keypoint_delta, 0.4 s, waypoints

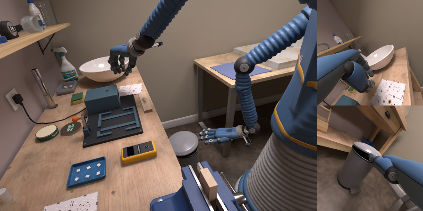R 331 1018 977, -22 97 12, -85 -24 46, 44, tips 92 165 119, 46 225 160, 8 245 163, -31 231 155. L -245 336 999, -32 91 28, 68 42 -60, 14, tips 26 -55 198, 37 -95 200, 7 -95 199, -22 -96 194. Camera 1337, -6 51 86, 99 12 0

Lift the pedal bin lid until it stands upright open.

R461401491506501498498499502t500500500i501506490m500499500r500500500 L500500500503502497497498503t500500500i500500500m500500500r500500500
